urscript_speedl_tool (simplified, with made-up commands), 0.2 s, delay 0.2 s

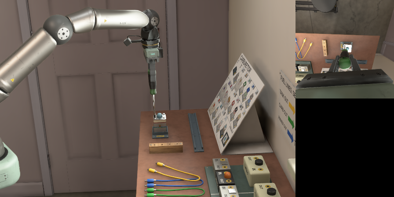R -13 596 1815, 0 100 0, -11 0 99, 32. Base. Camera 845, -2 35 94, 100 5 0

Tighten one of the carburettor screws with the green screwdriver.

speedl(in_tool([0.000, 0.006, 0.000, 0.00, 0.01, 2.15]), a=5)
rq_move(195)
set_base([0.000, 0.000, 0.00])
